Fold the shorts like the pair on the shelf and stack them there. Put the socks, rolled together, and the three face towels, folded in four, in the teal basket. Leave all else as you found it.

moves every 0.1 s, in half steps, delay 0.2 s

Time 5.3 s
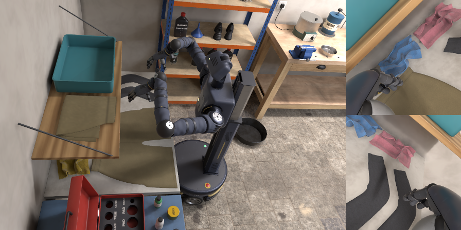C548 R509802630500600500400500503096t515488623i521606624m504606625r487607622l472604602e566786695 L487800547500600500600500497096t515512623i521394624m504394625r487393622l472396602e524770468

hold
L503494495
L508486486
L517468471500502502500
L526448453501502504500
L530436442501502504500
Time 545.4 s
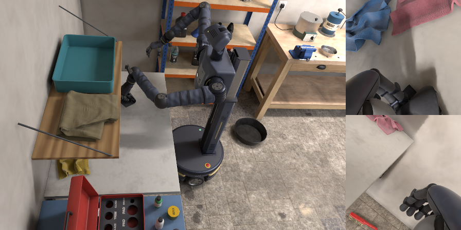C548 R501831705491600498403491479055t515512624i521582625m504582625r487582622l473584609e585734734 L460844595520597513582476552008t515467625i521445626m503444625r487448622l472449609e519789536

Lm501507497
hold
L500500500t502475491r501503499l500501500
Li499513495m500507497
hold
hold
Li500514495
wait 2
L500500500500500498500
hold
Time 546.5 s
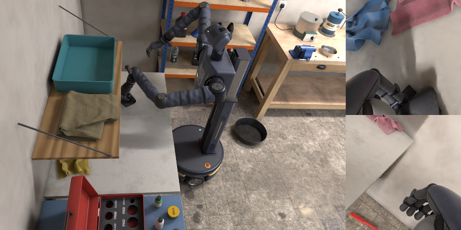C548 R501831705491600498403491479055t515512624i521582625m504582625r487582622l473584609e585734734 L460844595520597513582476552007t515468625i521445626m503445626r487450622l472450609e519789536

hold
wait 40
L498500498
L495498497498500502500
L491496494
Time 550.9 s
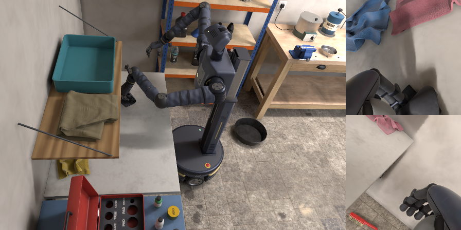C548 R501831705491600498403491479055t515512624i521582625m504582625r487582622l473584609e585734734 L460844595521597513582476552007t515468625i521445626m503445626r487450622l472450609e519789537

L488496490496500503500t502474491
L486498488497500505500
L486502490497500505500r500503499
L486506490497500505500l500501500
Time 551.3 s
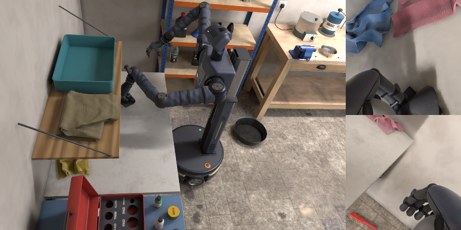C548 R501831705491600498403491479055t515512624i521582625m504582625r487582622l473584609e585734734 L458844594519598511582478553007t515468625i521445626m503445626r487450622l473450609e519788537

L486508492497500505500
L491508494
L495506495
L497504496
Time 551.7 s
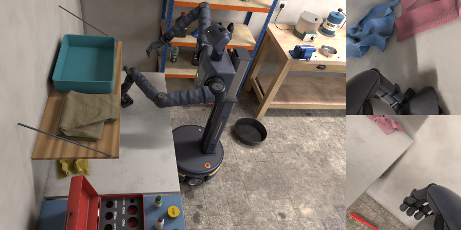C548 R501831705491600498403491479055t515512624i521582625m504582625r487582622l473584609e585734734 L455845592516598509583482553008t515467625i521444626m503445626r487450622l472451609e519788537

hold
hold
hold
hold
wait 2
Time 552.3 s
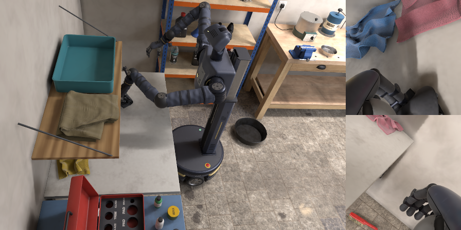C548 R501831705491600498403491479055t515512624i521582625m504582625r487582622l473584609e585734734 L454845591516598509583482553008t515467625i521444626m503445626r487450622l472451609e519789537

L502500502t502477492i499512495m501506497r500500499l500498500
Lt501489496i500502498m501498499r500492500l499493501
L504500501t500503498i500491499m500489499r500487500l499481501
L505500503t500508499i500487499m500487499r501486500l500479500
L505500503t499510500i500488499m500488500r502490499l501485499
L505500503t499509500i500491499m500494500r501491499
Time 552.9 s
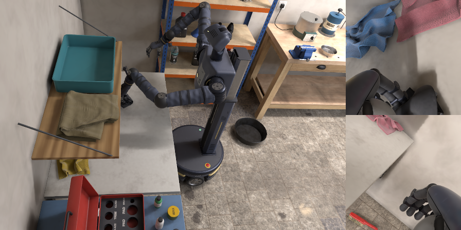C548 R501831705491600498403491479055t515512624i521582625m504582625r487582622l473584609e585734734 L455845592516598509583482553018t515470624i521436626m504436625r487439622l471435610e519789537

L505498503t500506500i500498500m500498500
L505498503t500502500m500501500l500499500
L505498503t500499500
Lt500494500i499500500r500504500l500503500
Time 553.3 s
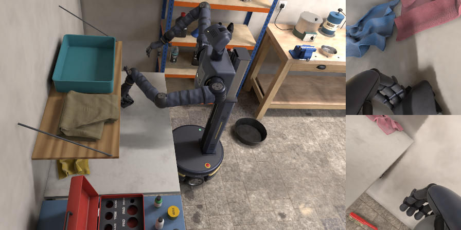C548 R501831705491600498403491479055t515512624i521582625m504582625r487582622l473584609e585734734 L456845592516598509583482553033t515478624i521429625m504430625r488430621l472429609e519789537

L502500500t501488498i500502499m500502499
L502500500t501485497i500505499m500503499l500504500
Lt501490497r500502500
Lt500497500i500502500r500502500l500502500
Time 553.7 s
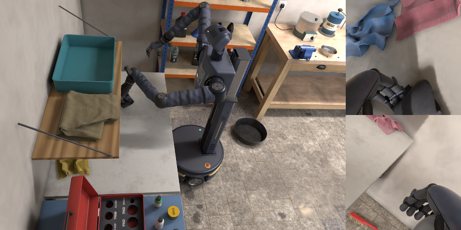C548 R501831705491600498403491479055t515512624i521582625m504582625r487582622l473584609e585734734 L457845593516598509583482553021t516468623i521432625m504432625r488434621l472431609e519789537

Lt500502501r500502500l500502500
Lt500503501i500499500r500502500
L500498500500500502500t500503501m500500501r500502500l500502500
L500494500499500504500i500499501e498490498
L500488500495500507500t499502501
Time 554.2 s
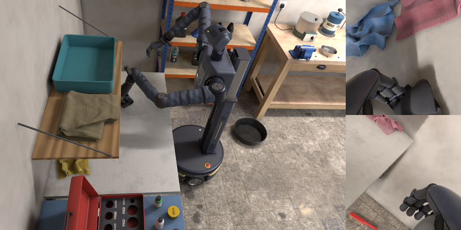C548 R501831705491600498403491479055t515512624i521582625m504582625r487582622l473584609e585734734 L457845593515598509583482553020t516468623i521433625m504433625r488436621l472434609e519789536

L500478500492500514500
L502472500489500518500m500501500r500501500l500501500
L502468500487500521500r500502500
L504468501487500521500m500502500
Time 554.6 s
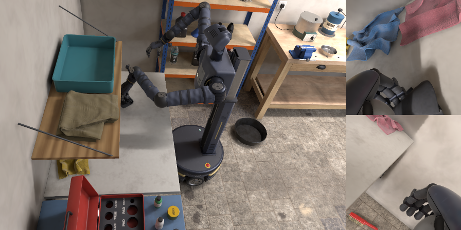C548 R501831705491600498403491479055t515512624i521582625m504582625r487582622l473584609e585734734 L456841593506600504584493554023t515471624i521432626m504433625r488437621l472435609e519786536

L509472506487500521500i500501500l501501500
L514472510487500521500t500502500i500502500m500499500r500498500l500498500
L521472513485500521500t500505500i500499500m500496500r500491500l500492500
L523476514487500519500t500505500l500492500
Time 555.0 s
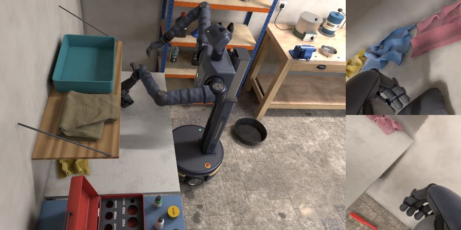C548 R501831705491600498403491479055t515512624i521582625m504582625r487582622l473584609e585734734 L457834593490599494584511554022t515471624i521433626m504435625r488438621l472436609e518783536

L514488510
Li500499500
hold
L500500500500500500500
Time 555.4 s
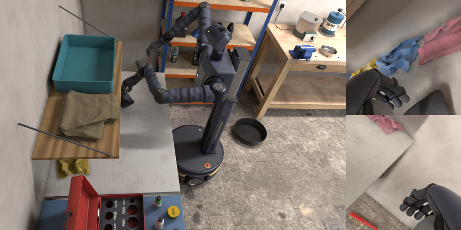C548 R501831705491600498403491479055t515512624i521582625m504582625r487582622l473584609e585734734 L460831595482598489582521553029t515475624i521431626m504431625r488430621l472428609e518781538

hold
hold
hold
hold
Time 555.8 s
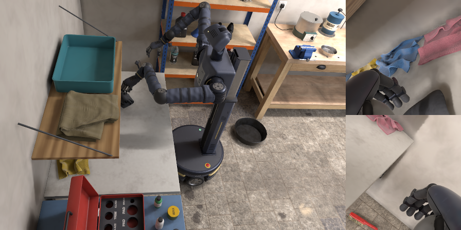C548 R501831705491600498403491479055t515512624i521582625m504582625r487582622l473584609e585734734 L460831595482598489582521553029t515475624i521431626m504431625r488430621l472428609e518781538

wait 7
Lt500509500i500491500m500491500r500492500l500491500
Lt500517500i500483500m500483500r500483500l500483500
Lt500524500i500476500m500478500r500481501l500478497
Lt501524500i500474499m500474500r500479500l500479494
Lt501521499m500478500r500481500l500486494
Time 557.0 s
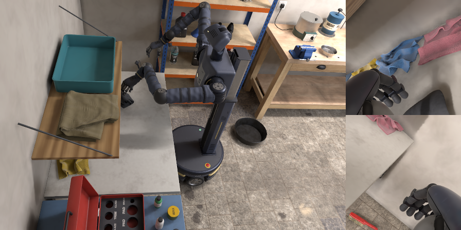C548 R501831705491600498403491479055t515512624i521582625m504582625r487582622l473584609e585734734 L460831595482598489582521553060t515490625i521415626m504416626r488415622l472412609e518781538

Lt500514498l500490495
Li500495499r500491499
hold
Lt500501500r500497500
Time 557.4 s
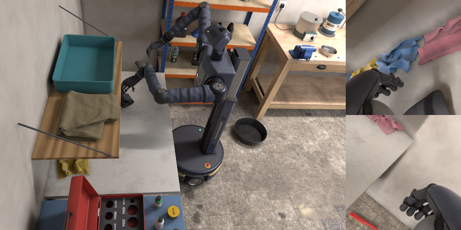C548 R501831705491600498403491479055t515512624i521582625m504582625r487582622l473584609e585734734 L460831595482598489582521553096t515511623i521396625m504394626r488396622l472398603e518781538

hold
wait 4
L498500498
L495500497502500498500
L493502497
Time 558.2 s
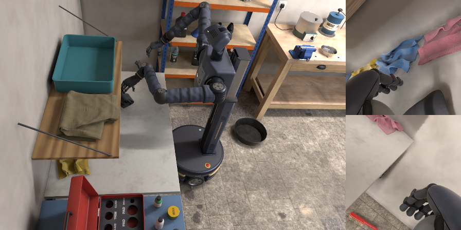C548 R501831705491600498403491479055t515512624i521582625m504582625r487582622l473584609e585734734 L460831595482598489582521553096t515512623i521394624m504394626r488393622l472397603e518781538

L491504496503498495500
L491506496503498493500
L491506496505498493500
L491508496505498493500
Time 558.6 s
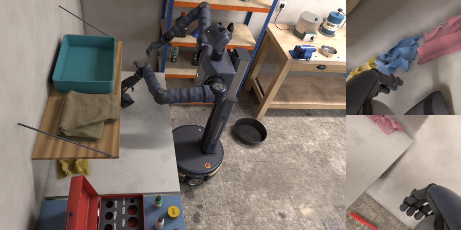C548 R501831705491600498403491479055t515512624i521582625m504582625r487582622l473584609e585734734 L458832594486598490583517554096t515512623i521394624m504394626r488393622l472397603e518782538

L493508495505500493500
L495506497505500493500
L498506498503500495500
L498508500503500495500
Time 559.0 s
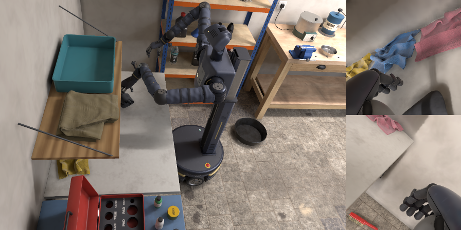C548 R501831705491600498403491479055t515512624i521582625m504582625r487582622l473584609e585734734 L457834594491599494583511555096t515512623i521394624m504394626r488393622l472397603e518783538

L498508500503500495500
L500508498503500493500
L500508498505500493500
L500508498505500495500
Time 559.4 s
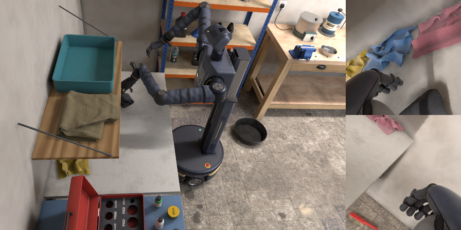C548 R501831705491600498403491479055t515512624i521582625m504582625r487582622l473584609e585734734 L457836594495600496583506555096t515512623i521394624m504394626r488393622l472397603e518784538

L500508500503500495500
L500508500503500495500
L500510500
L500510498502500498500
